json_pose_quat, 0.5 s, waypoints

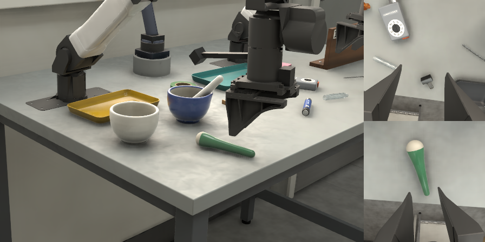R 495 -256 54, 6 1 -100, -30 95 -1, 46. L 398 296 108, -6 -2 -100, 4 100 -2, 75. Camera 1047 -991 392, -64 69 -34, 72 70 5
{"right": {"position": [0.495, -0.256, 0.054], "rotation": [0.032, -0.152, 0.988, 0.000], "gripper": 0.046}, "left": {"position": [0.398, 0.296, 0.108], "rotation": [0.032, -0.019, -0.999, 0.011], "gripper": 0.075}}

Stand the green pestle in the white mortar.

{"right": {"position": [0.495, -0.255, 0.012], "rotation": [0.026, -0.155, 0.988, 0.004]}}
